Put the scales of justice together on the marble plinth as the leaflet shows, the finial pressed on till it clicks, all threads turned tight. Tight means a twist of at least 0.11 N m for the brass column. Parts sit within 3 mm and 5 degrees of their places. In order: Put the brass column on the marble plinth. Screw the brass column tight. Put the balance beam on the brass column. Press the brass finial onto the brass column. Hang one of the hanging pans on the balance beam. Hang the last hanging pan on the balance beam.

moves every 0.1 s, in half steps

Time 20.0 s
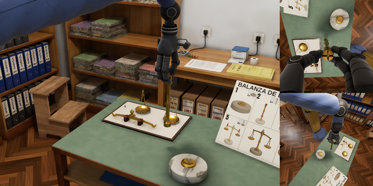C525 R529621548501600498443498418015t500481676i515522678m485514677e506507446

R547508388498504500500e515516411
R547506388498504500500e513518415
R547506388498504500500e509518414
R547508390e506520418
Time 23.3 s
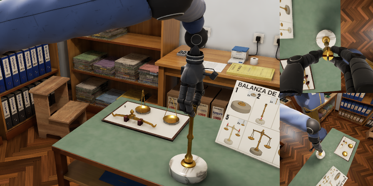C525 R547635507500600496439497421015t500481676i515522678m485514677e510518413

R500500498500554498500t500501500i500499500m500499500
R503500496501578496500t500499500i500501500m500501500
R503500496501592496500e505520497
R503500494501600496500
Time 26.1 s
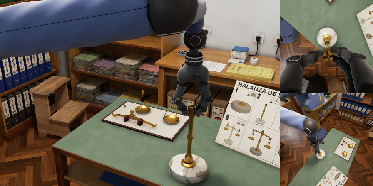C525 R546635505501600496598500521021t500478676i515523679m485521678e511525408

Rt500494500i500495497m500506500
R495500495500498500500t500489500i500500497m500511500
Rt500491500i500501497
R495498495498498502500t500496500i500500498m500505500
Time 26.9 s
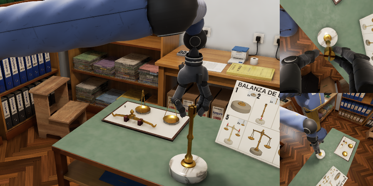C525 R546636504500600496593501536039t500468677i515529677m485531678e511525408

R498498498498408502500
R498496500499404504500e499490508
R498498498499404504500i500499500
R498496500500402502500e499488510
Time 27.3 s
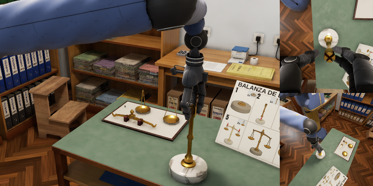C525 R547636504500600496544503590039t500468677i515529677m485530678e511522409

R498496500498402502500i500500501
R500494502498402502500i500501501
R500496500499404504500e499488510
R500496500499404504500
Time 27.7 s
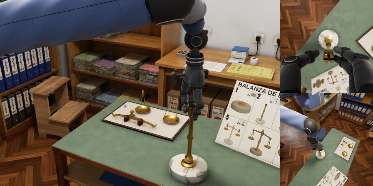C525 R547636504500600496474504596039t500468677i515530678m485530678e510519410

R498496500500404502500
R498496502500404502500e498488514
R498496502498402502500
R497494504498400502500
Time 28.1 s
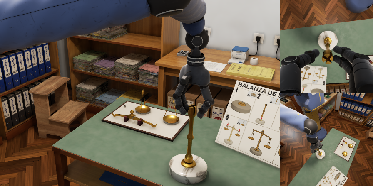C525 R548636504500600496417503556039t500468677i515530678m485530678e509515411

R495496503499398504500e498486516
R495496503499400504500
R496496501500398502500e496480514
R496498501500398502500
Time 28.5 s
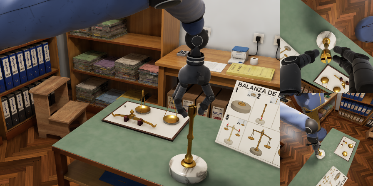C525 R548636505500600496401499484039t500468677i515530678m485530678e508511413

R495494503499398504500
R494496501497400504500e495484518
R494498501500400502500
R494496501500400502500e494480515
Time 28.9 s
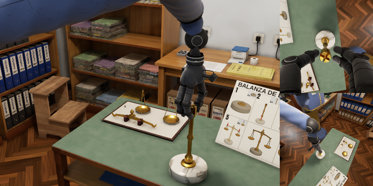C525 R547636506500600496438497422039t500468677i515530678m485530678e507507416

R492496499500402502500
R494496499499404504500e499494510
R494496499499404504500e503504507
R494496499500404502500e503506505
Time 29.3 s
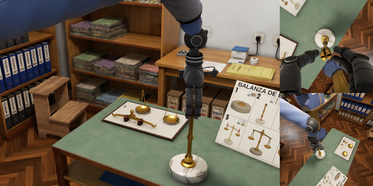C525 R547636506500600496496496400039t500468677i515530678m485530678e506504417

R494496499500404502500e502506502
R494496497500402502500e502506502
R494496497499404504500e503508505
R494496497497404504500e504508503
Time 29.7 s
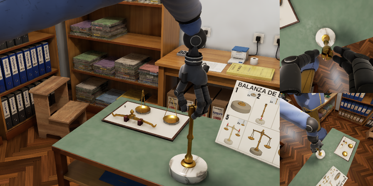C525 R546636505500600496569497428039t500468677i515530678m485530678e506503416

R496498497500414502500e509524495
R496496497500428502500e514546484
R497496495500456502500e514544488
R498498498500482500500
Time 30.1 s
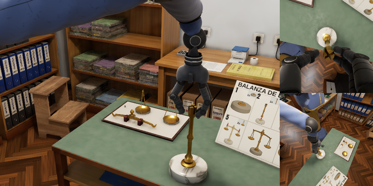C525 R546636505500600496596499471039t500468677i515530678m485530678e508510413

hold
hold
R497496506t500502500i500498500m500498500
R499496510500502500500t500505500i500495500m500495500
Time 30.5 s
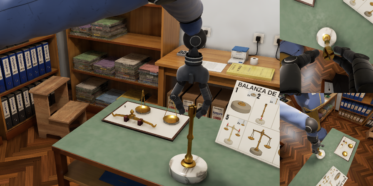C525 R546636505500600496596499473038t500468677i515529678m485530678e508510413

Rt500505500i500495500m500495500
Rt500505500i500495500m500495500
Rt500505500i500495500m500495500
R498496500500504500500t500501500i500499500m500499500
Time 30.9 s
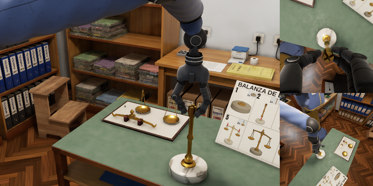C525 R547636506500600496596499472026t500475677i515524678m485524678e508510414

R498496500500526500500t500505498i500495498m500496498
R496496501500552498500t500511496i500490497m500492497
R496496501501576496500t500515494i500487495m500488496
R498496502501592496500t500514494e506520503
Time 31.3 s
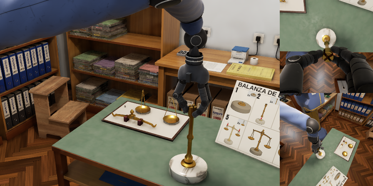C525 R547636506500600496581498441019t500479675i515522678m485521677e509512414

R498496502501600496500t500514495i500486496m500488497
R498496502501602496500t500513495i500487496m500490497
R498496500501602496500t500512496e506522501
R498496498501602496500t500511496i500488496m500491497
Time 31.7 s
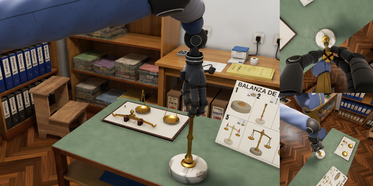C525 R547636507500600496521496402018t500480675i515521678m485519677e510516413

R498496498501602496500t500510497i500490497m500493498
R498496498503602496500t500509497i500491497m500494498e506522501
R498496498501600496500t500508497i500492497m500495498
R498496498501602496500i500493498m500496499
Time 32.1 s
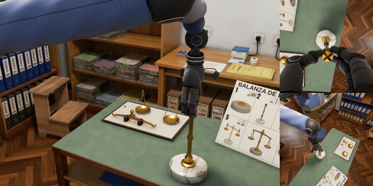C525 R548636507500600496449497414019t500479676i515521678m485519677e511520412

R498498498501602496500t500507498e504518501
R497496495501600496500i500494498m500497499
R497496495501598496500
R497498495500596498500i500495498e504516503
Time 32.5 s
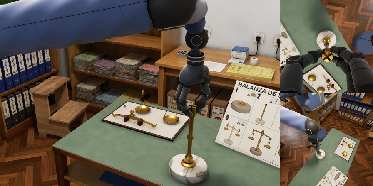C525 R548636506501600496404499471019t500478676i515520678m485519677e511523411

R497498495500596498500t500507497m500498499
R495498495501598496500t500506498m500498500
R495498495501598496500t500507498e503516496
R493498495501598496500t500508497
